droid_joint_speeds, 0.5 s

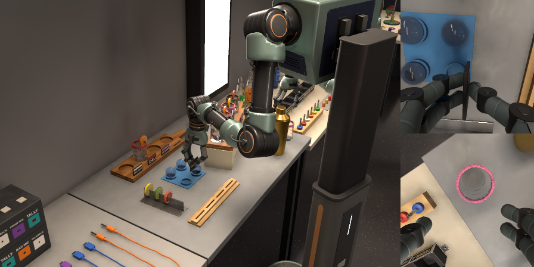R joints -7 5 112 5 -106 -80, 376 -257 144, 0 0 -100, 15 99 0, 78, tips 0 -49 146, 12 46 147, -12 46 147. L joints -20 15 115 10 -91 26, 319 307 97, 5 6 -100, -94 -34 -7, 0, tips 0 8 145, 12 -9 146, -12 -9 146. Torso joints 943. Base. Camera -772 1127 970, 69 -54 -48, -61 -79 0

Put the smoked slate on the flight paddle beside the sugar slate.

[-0.21, -0.12, 0.07, -0.12, 0.16, 0.01, 0.40, 0.000, -0.001, -0.002, 0.000, 0.015, 0.000, 0.000, 0.015, 0.000, 0.73, -0.47, -0.64, -0.52, -0.10, -0.21, 1.00, 0.000, 0.000, 0.000, 0.000, 0.000, 0.000, 0.000, 0.000, 0.000, 0.000, 0.000, 0.000, 0.000]
